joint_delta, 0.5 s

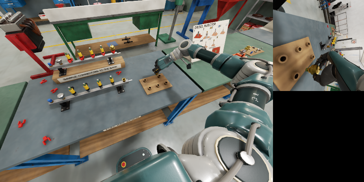R joints 86 74 -95 78 137 -65 -127, 555 -372 100, 53 11 -84, -24 97 -2, 25, tips 15 27 124, 25 67 125, 5 65 124, -10 42 57, -22 42 52. Torso joints 719. Base. Camera 121 -34 552, 55 -22 -80, -37 -93 0

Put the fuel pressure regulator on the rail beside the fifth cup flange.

R566462485687383614741486t502528490i497485495m500487494r500502499l500500499 T502 B500500500
